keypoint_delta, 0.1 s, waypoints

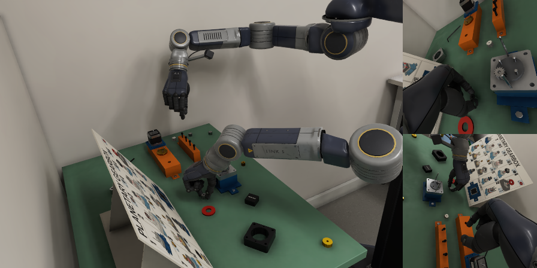R -97 435 966, 0 100 0, -15 0 -99, 9, tips 15 30 124, 15 64 126, 7 43 74, -10 40 66, -21 39 59. L -46 590 736, 0 100 0, 83 0 -56, 1, tips 15 -34 124, 16 -58 126, 6 -43 71, -10 -40 62, -21 -39 56. Base. Camera 607, -4 47 88, 100 9 0

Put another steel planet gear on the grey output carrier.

R501500500500501504498501495t500499500i500499500m499500500r500501499l500500500 L502488502497501502504501497t501495499i501505499m500500498r500500499l500499498 B500500500
